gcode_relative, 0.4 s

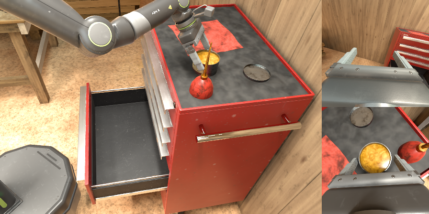R 582 -639 643, 14 -55 -82, -97 -26 0, 110. L 539 298 595, 84 -53 -7, -53 -85 7, 110. Camera -112 -901 1150, 58 36 -73, 56 -83 4

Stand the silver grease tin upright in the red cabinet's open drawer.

T1 G91 G1 X2.5 Y-11.8 Z-17.1
